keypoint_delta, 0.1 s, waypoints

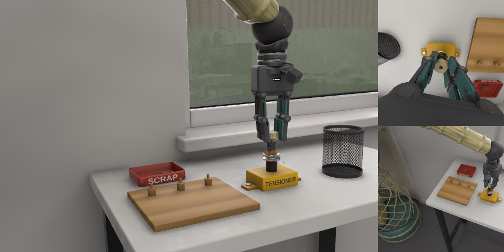R 178 169 824, 0 100 0, -99 0 -15, 26. Base. Camera 1222, -1 18 98, 100 4 0

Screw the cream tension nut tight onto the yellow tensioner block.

R498500500500498486510500516 B500500500
